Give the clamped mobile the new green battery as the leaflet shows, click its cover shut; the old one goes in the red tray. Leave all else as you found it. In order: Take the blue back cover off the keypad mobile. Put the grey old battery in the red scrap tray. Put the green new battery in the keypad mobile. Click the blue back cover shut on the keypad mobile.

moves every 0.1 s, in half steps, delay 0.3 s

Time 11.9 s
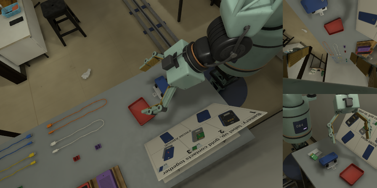C565 R485640316431572497505500400176e555462331

hold
B500499501
B500495503
B500489507
B500483510
B500478513
B499473516
B499468520
B499463523
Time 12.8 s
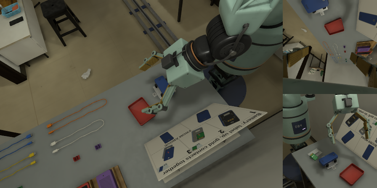C565 R484640317431572496507500400176e555462333

B497459525
B496455527
B496451530
B494447533
B491445535
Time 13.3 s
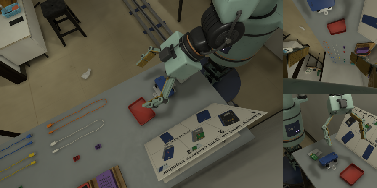C565 R483640322431572490514501401176e552463344

B490443536
B489441537
B486440539
B484439541
B482439541
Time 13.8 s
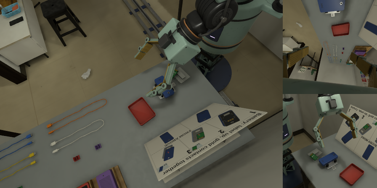C565 R484640333433572482527501404176e549462363

B480440541
B479440542
B477442542
B475444542
B474446541
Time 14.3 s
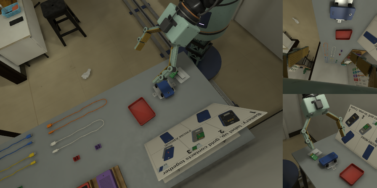C565 R488640346437572472541501409176e548463387

B473449540
B473452539
B473455538
B473459537
B474462535
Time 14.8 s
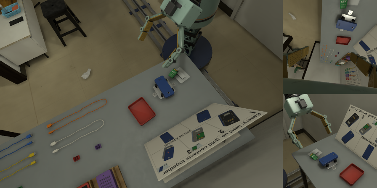C565 R495640362442572462555501417176e548463411

B476466533
B477470530
B478473528
B479476526
B481479523
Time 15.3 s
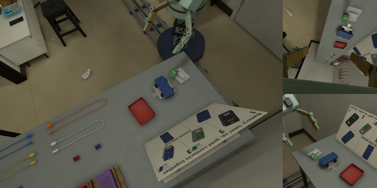C565 R504640377448572454566500425176e550463433

B484482520
B487486516
B489489513
B491492511
B494494508
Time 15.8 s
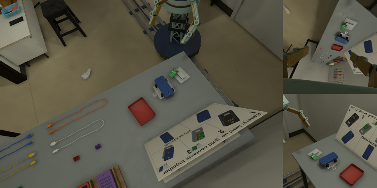C565 R512640387453572449573500432176e552463447

B497497504
hold
hold
hold
hold
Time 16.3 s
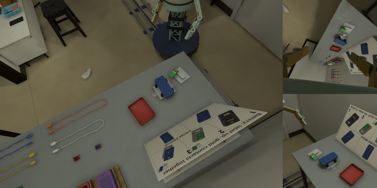C565 R515640391455572447576500435176e553462452

hold
hold
R497506492502508502460
R495512485504516501460
R494520477506526499460
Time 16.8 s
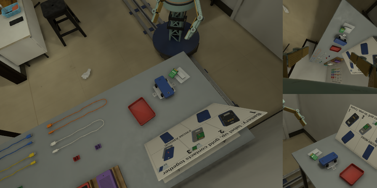C565 R515640391455572448576500435176e553462452

R492524473506534499460
R493528469505540495460
R495526468504542489460
R495524470502542486460
R493524469501542482460
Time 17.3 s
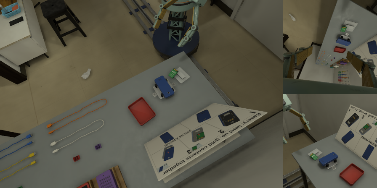C565 R514644386446574459563502422145e556467447

R493526471498540478467
R492524473496538476500
R494522475496536474500
R494522473496536472500
R494522473493536471500
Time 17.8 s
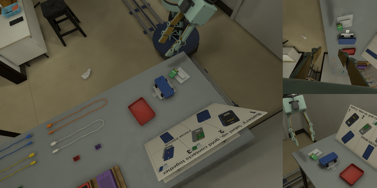C565 R512652377446583484526498403073e555474439

R494522473491536469500
R492522475491534469500
R492522475491534469500
R494522473489534469500
R494522473487534470500
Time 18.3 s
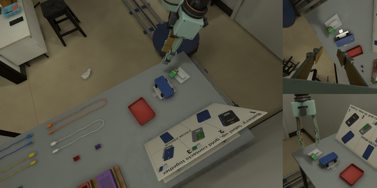C565 R511658370465593496488492401069e543478434

R492524473487534470500
R492524473487536470500
R494524473485536470500
R494524473485536472500
R491524471486536474500
